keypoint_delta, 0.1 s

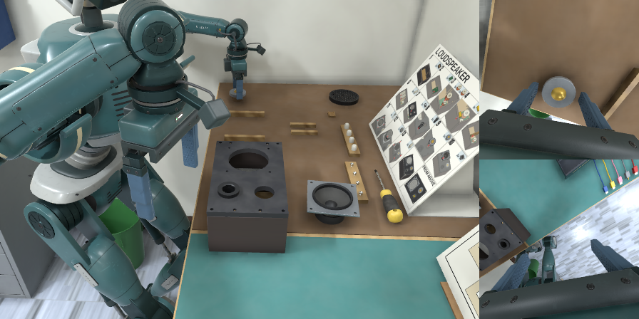R -95 347 446, 0 100 0, -38 0 -93, 110. L -6 620 1314, 1 100 0, 15 0 -99, 74. Base. Camera 656, 0 57 82, 100 0 0

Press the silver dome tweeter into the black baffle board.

R500500500 L500500500494500539506500461 B500500500
